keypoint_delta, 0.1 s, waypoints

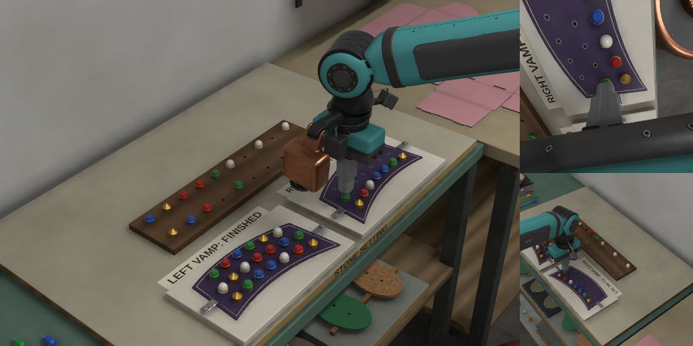R 123 780 1040, 0 100 0, 77 0 -64, 0. Camera 1648, -2 59 81, 100 3 0

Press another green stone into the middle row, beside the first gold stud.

R500508500500499499500499499
